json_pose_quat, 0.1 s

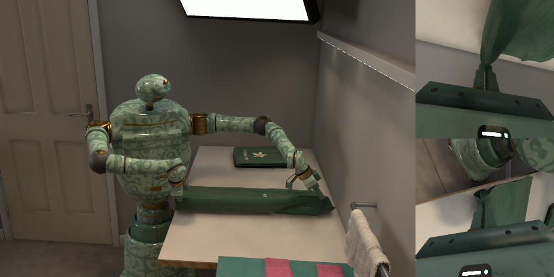R 369 79 897, -44 15 -88, -85 24 47, 4. L 555 659 918, 14 58 -80, -96 29 4, 5. Base. Camera 1886 -191 1708, -91 24 -33, 26 97 -1
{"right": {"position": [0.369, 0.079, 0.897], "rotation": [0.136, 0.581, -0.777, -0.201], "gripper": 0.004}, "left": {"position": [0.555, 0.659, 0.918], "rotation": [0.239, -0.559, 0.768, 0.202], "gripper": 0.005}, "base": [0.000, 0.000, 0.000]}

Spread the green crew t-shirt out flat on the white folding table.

{"right": {"position": [0.377, 0.076, 0.893], "rotation": [0.144, 0.575, -0.778, -0.206], "gripper": 0.000}, "left": {"position": [0.569, 0.655, 0.908], "rotation": [0.241, -0.552, 0.773, 0.200], "gripper": 0.007}}
